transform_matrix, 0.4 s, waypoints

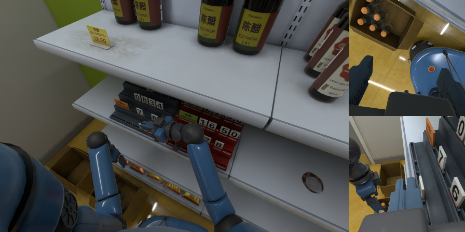R 449 216 1027, 25 88 -40, 97 -26 4, 4. L 349 386 786, 0 -1 -100, 7 -100 1, 94. Base. Head 13 51. Camera 105 17 1556, 62 14 -78, 22 -98 0
right matrix: 0.064 0.965 0.254 0.449 0.395 -0.258 0.882 0.216 0.916 0.044 -0.398 1.027; gripper: 0.004
left matrix: 0.998 0.068 0.001 0.349 0.068 -0.998 -0.005 0.386 0.001 0.005 -1.000 0.786; gripper: 0.094
base: 0.000 0.000 0.000
head: 0.221 0.886

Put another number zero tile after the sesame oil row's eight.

right matrix: 0.083 0.967 0.240 0.419 0.403 -0.253 0.879 0.075 0.911 0.024 -0.411 1.035; gripper: 0.000
left matrix: 0.998 0.068 0.002 0.349 0.068 -0.998 -0.004 0.386 0.001 0.004 -1.000 0.786
